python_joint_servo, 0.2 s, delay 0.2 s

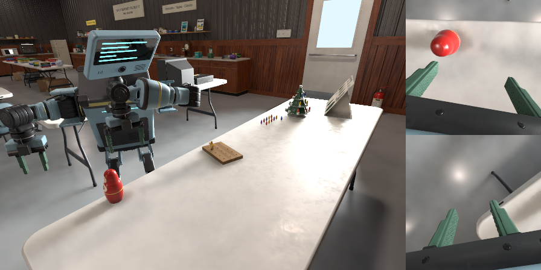R joints 127 66 -80 117 -83 101 -127, 452 -323 165, 0 0 -100, 0 100 0, 53. L joints 134 13 -81 88 -80 102 -85, 501 11 223, 0 -1 -100, -30 95 -1, 110. Torso joints 302. Base. Camera 1350 38 598, -87 29 -39, 33 94 -3
right.servo_j([2.217, 1.146, -1.393, 2.051, -1.447, 1.763, -2.224])
right.gripper.move(0.053)
left.servo_j([2.346, 0.227, -1.407, 1.536, -1.388, 1.772, -1.492])
left.gripper.move(0.110)
torso.move(0.302)
base.move(0.000, 0.000, 0.000)

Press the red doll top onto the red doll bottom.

finish()
